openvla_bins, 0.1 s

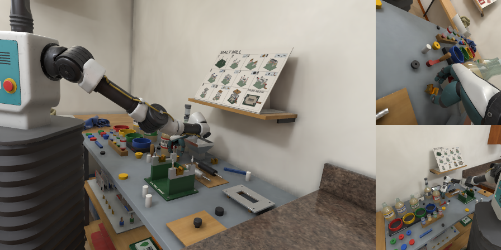R -62 150 1260, -4 94 35, -94 -15 31, 37, tips 15 21 125, 24 72 126, 7 73 125, -10 41 66, -21 39 59. Base. Camera 471, 8 -97 -22

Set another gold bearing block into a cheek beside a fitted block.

128 134 130 127 129 128 97 128 128 128 128 128 128 128 128 128 128 128 128 128 128 128 128 128 128
